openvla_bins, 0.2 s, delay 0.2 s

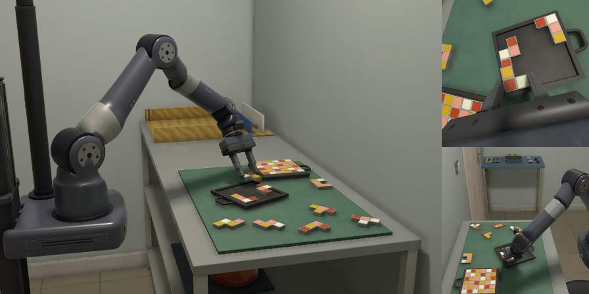R 88 80 1676, 35 91 -22, -79 17 -58, 48. Base. Camera 588, -1 -96 -27

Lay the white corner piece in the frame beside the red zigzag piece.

128 131 129 128 129 128 88 128 128 128
